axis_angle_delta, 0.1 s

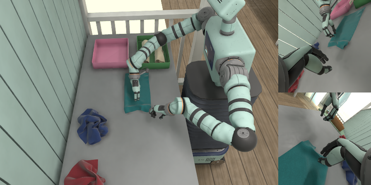R 495 108 62, 1 11 -99, 0 99 11, 12, tips 12 27 104, 18 51 105, 4 51 105. L 389 272 103, 8 -4 -100, -90 42 -9, 18, tips 13 -24 104, 18 -54 105, 4 -55 105. Base. Camera 482 920 1067, 0 -65 -76, -100 2 -2

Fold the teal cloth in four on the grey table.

right position: -0.1 -1.6 1.6; rotation: 0.99 0.17 0.02 3.0; gripper: 1.2; thumb: 0.0 0.0 0.0; index: 0.0 -0.1 0.0; middle: 0.0 0.0 0.0
left position: 0.0 0.0 0.0; gripper: 1.8; thumb: 0.0 0.0 0.0; index: 0.0 0.0 0.0; middle: 0.0 0.0 0.0
base: 0.0 0.0 0.0
